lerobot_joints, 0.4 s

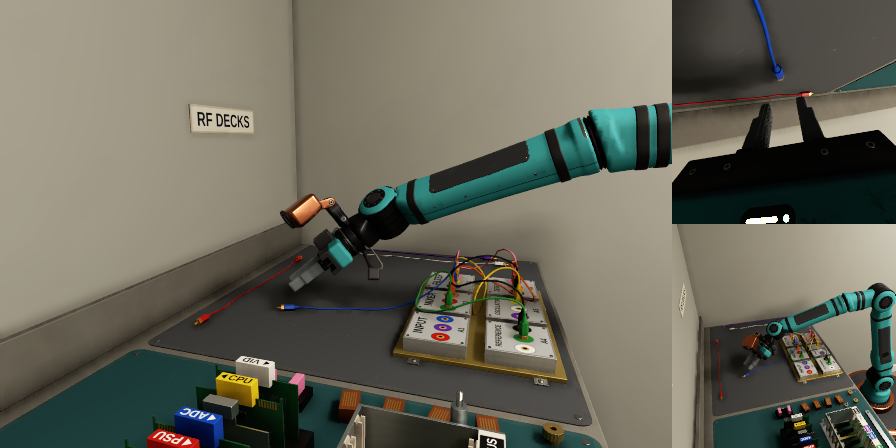R joints 7 9 102 53 31 -69, 890 -5 63, 72 33 -60, -42 91 0, 32. Base. Camera 520 740 342, 35 -92 -19, -93 -35 -1
{"j1.pos": 6.8, "j2.pos": 9.5, "j3.pos": 101.7, "j4.pos": 53.1, "j5.pos": 31.5, "j6.pos": -69.3, "grip.pos": 29, "forward.pos": 0.0, "left.pos": 0.0, "turn_left.pos": 0.0}

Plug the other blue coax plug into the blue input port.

{"j1.pos": 6.5, "j2.pos": 11.6, "j3.pos": 104.2, "j4.pos": 60.4, "j5.pos": 29.0, "j6.pos": -77.2, "grip.pos": 0, "forward.pos": -0.1, "left.pos": 0.0, "turn_left.pos": 0.0}
